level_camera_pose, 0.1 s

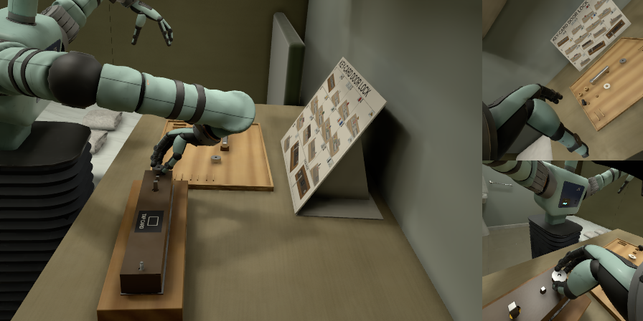R -147 408 846, -51 80 -32, -53 0 85, 17, tips 9 26 103, 21 52 104, 3 59 105. L -246 243 1329, 0 100 0, -99 0 -12, 81, tips 13 10 103, 18 -89 104, 3 -90 105. Base. Camera 1327, 2 41 91, 100 -5 0
R463602461449580468447500585017t500500500i500500500m500500500 L438561582500600500401500488081t500500500i500500500m500500500 B500500500

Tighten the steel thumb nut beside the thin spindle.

R463601461449580468448500585020t501498500i500502500
